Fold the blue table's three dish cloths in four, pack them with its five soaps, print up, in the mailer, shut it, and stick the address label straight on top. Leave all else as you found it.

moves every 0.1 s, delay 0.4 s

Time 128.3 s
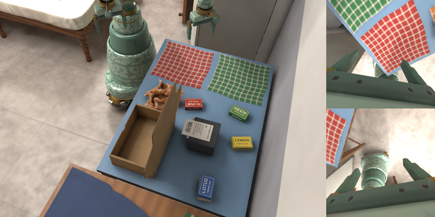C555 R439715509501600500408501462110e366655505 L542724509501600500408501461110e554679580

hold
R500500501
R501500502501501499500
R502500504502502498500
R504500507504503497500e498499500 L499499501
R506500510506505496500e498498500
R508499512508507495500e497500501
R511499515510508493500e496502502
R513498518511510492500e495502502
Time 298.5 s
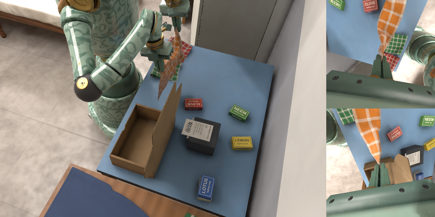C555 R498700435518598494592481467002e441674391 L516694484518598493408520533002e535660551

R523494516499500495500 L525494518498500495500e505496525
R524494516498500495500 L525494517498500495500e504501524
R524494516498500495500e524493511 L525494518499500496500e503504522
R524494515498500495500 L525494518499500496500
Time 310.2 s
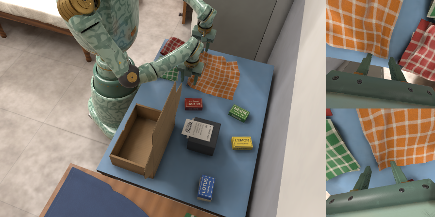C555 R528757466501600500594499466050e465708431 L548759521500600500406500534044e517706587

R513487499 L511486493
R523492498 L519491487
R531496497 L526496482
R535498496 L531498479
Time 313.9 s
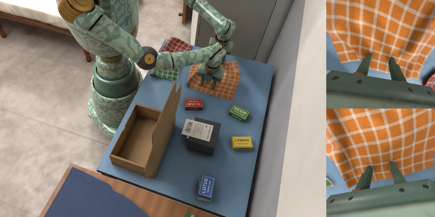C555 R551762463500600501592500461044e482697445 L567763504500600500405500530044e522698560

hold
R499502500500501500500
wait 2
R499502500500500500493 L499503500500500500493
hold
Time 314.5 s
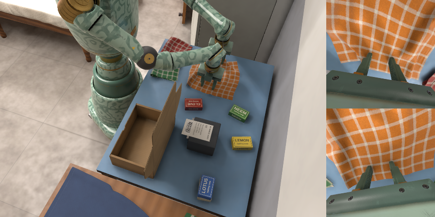C555 R551762463500600500592500461044e482697445 L567763504500600500405500530044e522698560

R500503500 L499502501500500501493
R500503500500500501493
L500502500500500500493
R499502500500500500493 L500503500
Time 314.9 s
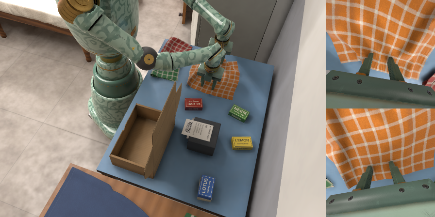C555 R551762463501600500592499461037e481698445 L567763503501600500405501530037e522698560

L499503500500500500493
R499502500500500500493
R499503500 L499502501500500500493
R500503500500500500493
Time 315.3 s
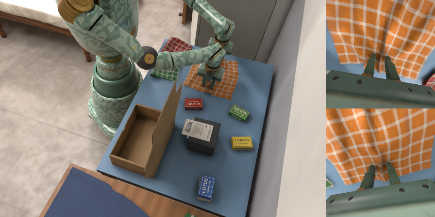C555 R551762463500600500592500461023e482697446 L567763503501600500405500530024e522698560

L500503501500500501496
R499502499500500501496
L500503500500500500497
R500503500500500500497
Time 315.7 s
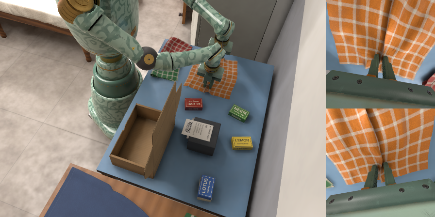C555 R551762463501600500592499461010e481698445 L567763504501600500405501530011e522698560

hold
hold
R499503500
L500502501500500500504
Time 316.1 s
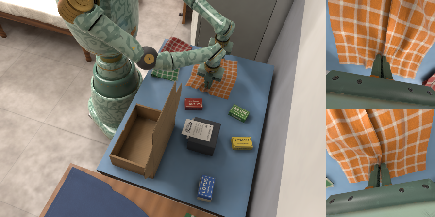C555 R551762463500600501592500461003e481697445 L567763503501600500405501530002e522698560

R500503499499500500504
L500503501
hold
R499502500
hold
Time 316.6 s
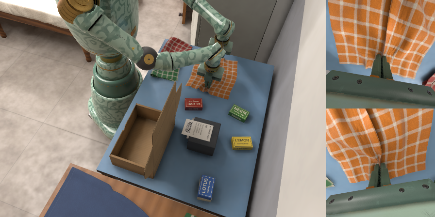C555 R551762463501600501592500461003e481698445 L567763503501600500405501530002e522698560

R500503500
hold
hold
hold
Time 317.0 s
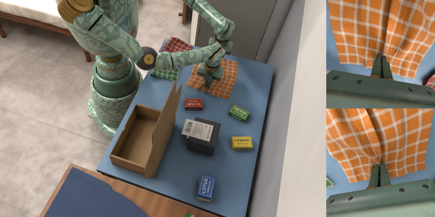C555 R551761463501600500592499461003e481698445 L567763503501600500405501530002e522698560

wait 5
R500499500 L500499501
R500494500 L500493501
R501485499500499501500 L501484500500501501500
R501477500500499501504 L501477501
R501473500500499500500 L501473501500501500500
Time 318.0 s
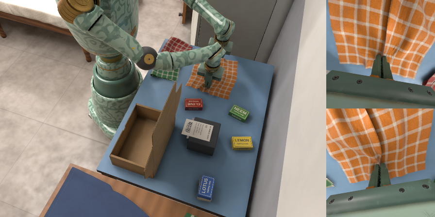C555 R551761463501600500592499461003e481698445 L567763504501600500405501530002e522698560

R502473500500498500500 L502472501
R504473500499498499500 L504472500500501499500
R506472500499499498500 L505472501500502498500
R507472500499499497500 L506472501499501496500
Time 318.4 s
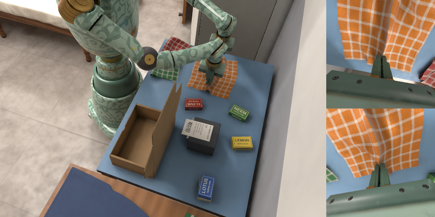C555 R552754463500600500593500462002e482696444 L567756504500600500405500531002e523697561

R508473500499499496500 L507473500498501496500
R509475499498499495500 L509474500498501495500
R512477498498500494500 L511477499498501494500
R516483497497500493500 L515484498498500493500
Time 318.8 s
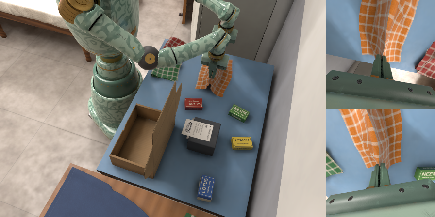C555 R554740463503600499593496465002e484692441 L570742504504600499406504533002e527693564

R519490497497499493500 L519490496498500493500
R517495497498499494500 L517495496498500494500
R512498497498500495500 L512498497498500495500
R506499498 L506499499
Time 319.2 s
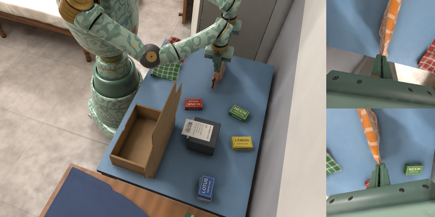C555 R559732462511599496593489465002e485690440 L574733504511599496407512534002e529690566

hold
hold
hold
hold
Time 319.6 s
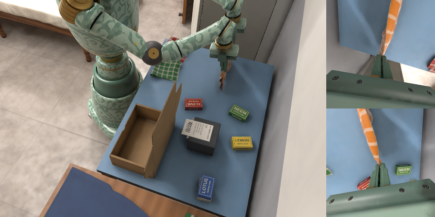C555 R565730461518598493592480466002e487687442 L580731502519598493408520533002e529689565

hold
hold
R498500501
hold
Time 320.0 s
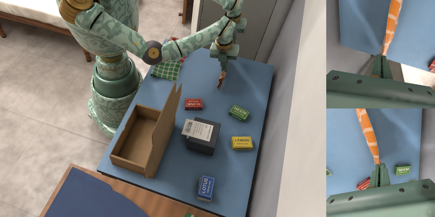C555 R566730461519598492592480466002e487687442 L580731502519598493408520533002e530689565

hold
R500499500
hold
hold
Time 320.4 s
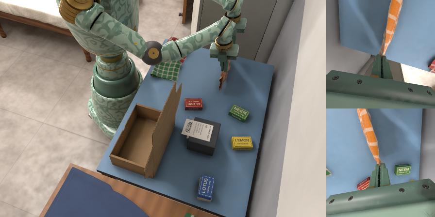C555 R565730461519598493592480466002e487687442 L580731502519598493408520533002e529689565

hold
hold
R497501501500500499500 L498501501500500499500
R495503502500500498500 L495503502499500498500
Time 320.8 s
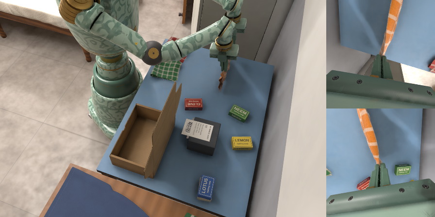C555 R565730461519598493592480466002e487687442 L580731502519598493408520533002e529689565

R492507503500500498500 L491506503499501498500
R489509504499500497500 L488509504499501497500
R487510505499500496500 L487511505498500496500
R486511506499499496500 L486511505498500496500
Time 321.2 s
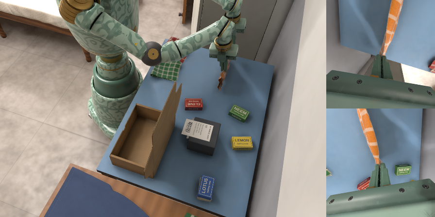C555 R565730461520598492592479466002e487687441 L580731502520598493408521533002e529689565

R486511505498499496500 L486510506499500496500
R486510505498500495500 L486510505499500496500
R486510505498500495500 L485510505498500495500
R486510506498500495500 L485510505498500495500
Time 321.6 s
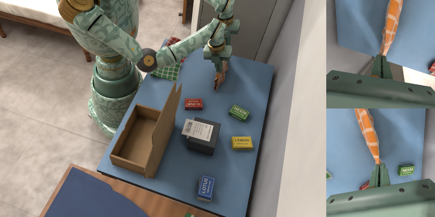C555 R560734463525597491590474466002e482693438 L575736504525596491409527533002e527694571

R485509505498500495500 L485510506498500496500
R485510505499500496500 L486510506498500496500
R486510505499500496500 L486509505498500495500
R486509506498500495500 L486509505498500495500
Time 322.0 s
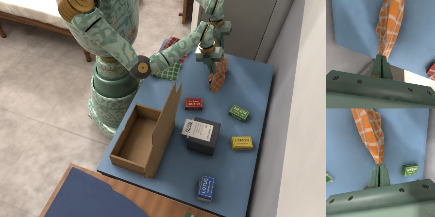C555 R554739465532594489588466468002e476699435 L569740506532594488412534533002e524699578

R486510505497500494500 L486510505498500495500
R486510505498500494500 L486511505498500494500
R487511505498500494500 L487511505498500494500
R487511505498500494500 L487511505498500494500
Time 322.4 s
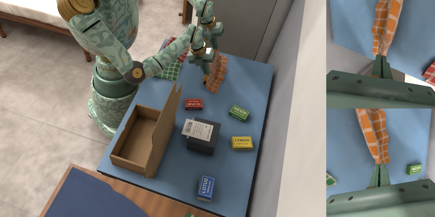C555 R548743467538591487586460468002e470705433 L563744509538591485414541531002e519704584

R487511505497500494500 L488511505498500493500
R487511504497500493500 L487511504498500493500
R487511504498500493500 L487511505498500493500
R487511505498499494500 L487511505498500494500
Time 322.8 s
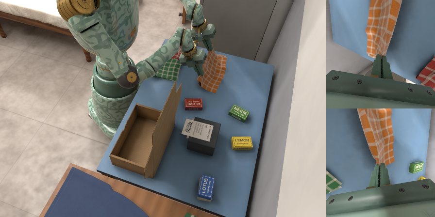C555 R541749470547586483581450470002e461710431 L556750511547587482419550530002e513709591

R488511505498499495500 L488511504497500495500
R489511504498500496500 L489511504498500496500
R492508503499500497500 L492508503499500497500
R495505502 L495505502
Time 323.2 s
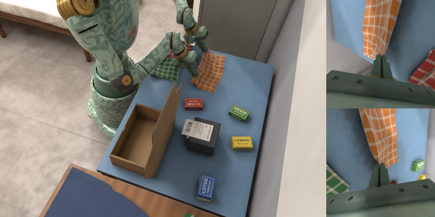C555 R536754472556581480576441472002e455713430 L551755513555581480424559528002e508712596

R497502501500500499500 L497503501500500499500
hold
hold
R500500500
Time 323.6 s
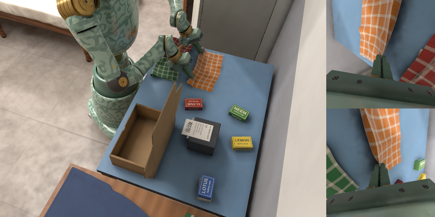C555 R532757473559578479573437473002e452715431 L548758514559578478427563527002e505713598

hold
hold
hold
R501499500
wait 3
R499500500500500500516 L499499500500500500516
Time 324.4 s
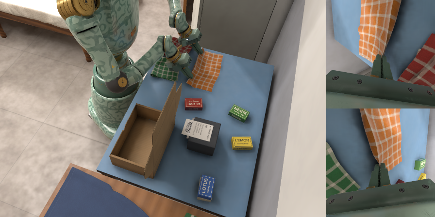C555 R532758473559578479573437473002e451715431 L547759514559577478427563527002e505713598

hold
L500500500
hold
hold
hold
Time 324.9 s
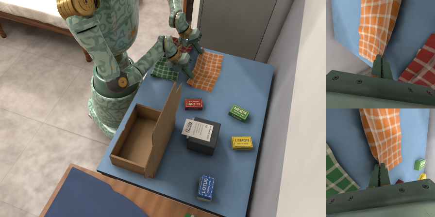C555 R532758473559578479573437473002e452715431 L547759514559577478427563527002e505713598

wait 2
R499499500 L499498501
R498497501 L497497501
R495494502 L495495502
R492491503 L492492503
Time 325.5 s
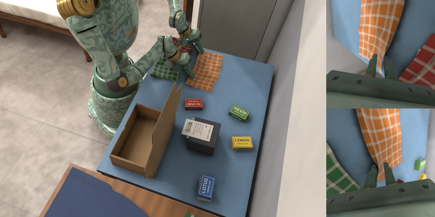C555 R532758473559578479573437473018e451715431 L547759514559577478427563527018e505713598

R490490503 L490489504
R490489504 L490489505
R492489504501502501500 L490489507500499501500
R494490504503505502500 L492490509500499503500
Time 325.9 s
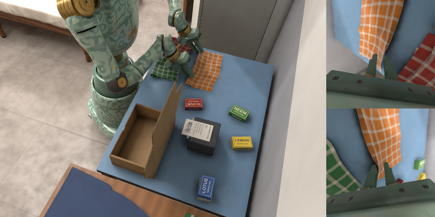C555 R530755474559578479573437473018e450716431 L545757515559577478427563527018e504714599

R498491503505508503500e503504510 L494492513501499504500
R502492503507510504500 L494493517502499505500
R503494503508512505500 L495493519502498506500
R503494504509513506500 L496493519501498507500
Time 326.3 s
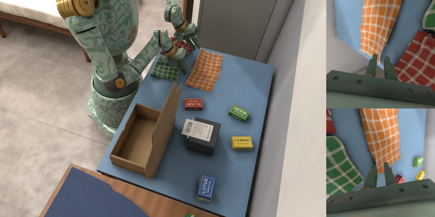C555 R527751475558579479573438471018e449717431 L541752518559578478426562526018e502714601

R504493503509512506500 L496494519501498507500
R504493503509512505500 L496494519502498507500
R504494503509513505500 L496493519502498507500
R504493504509513505500 L496493520501498507500
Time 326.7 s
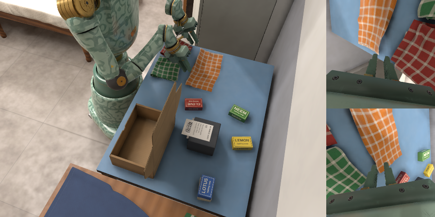C555 R527748476549584479571447453018e450719437 L539749525552583481421556526018e502712606

R504493504508512505500 L496494520501498507500
R504494504508512505500 L495494519502498507500
R506496504507513505500 L495495517502498507500
R508499504506514504500 L496496516501497507500
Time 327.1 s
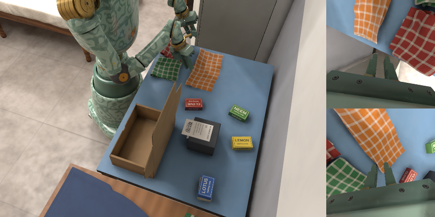C555 R529746478538591484563461433018e452721446 L537746533544589484415546525018e502709612

R509501505505515504500 L496497515502496506500
R510503505504515503500 L496498513502496506500
R511504505504515503500e513492512 L496499512501496506500
R511505505504515503500e514491511 L496499513501496506500
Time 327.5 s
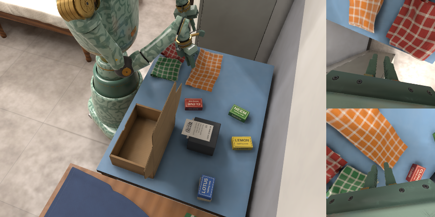C555 R532744479528595488552474418018e456721456 L535744541534593487410537522018e503704618

R511505505503516503500e513491512 L496499513502496506500
R511505506503516503500e514491512 L496499512502496506500
R511504506504515503500 L496499513502496506500
R511504506504515503500 L496498513501496507500
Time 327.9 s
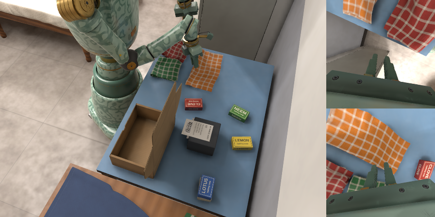C555 R537746482519598489530484406018e463717465 L534743548526596491405527517018e504699623

R511505506504515503500 L496498512501496507500
R511505506504515503500e516487500 L496499512501496506500
R511504505504515503500e517485494 L496499513502496506500
R511504505503515503500e517484494 L496498512502496506500
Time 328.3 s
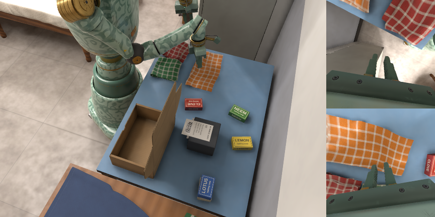C555 R542748484512599491507490401018e469713470 L532743554517598495402517511018e504695626

R511505506503515503500e516484498 L496498512502496506500
R511504505504515503500e515484500 L496499512501496506500
R509503504504512502500e512486499 L497499510501496505500
R506502503502508501500e509490497 L497499506501498503500
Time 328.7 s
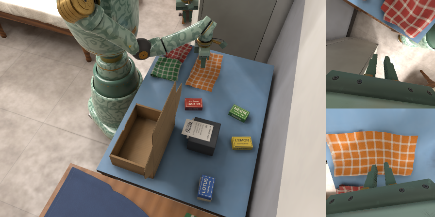C555 R547750487505600495487495401018e474708469 L531743558509600497401509506018e504693629

R503501502501505500500e505494498 L498499504501499502500
L499499502
hold
hold
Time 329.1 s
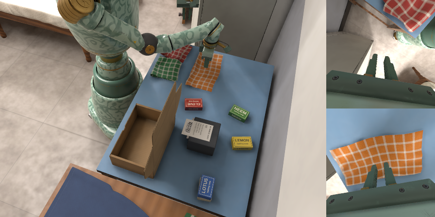C555 R551752489500600499468499405018e481701469 L529742563501600499400501500018e504689631

hold
R500503499500499500528
R500506499
R499510499500499500500
R499513499501498500500
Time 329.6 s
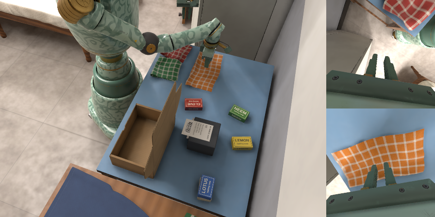C555 R552752489500600499465500406018e482700468 L529742564500600500400500500018e504688632

R499511499501498500500
R499507499500498500500
R499504500
hold
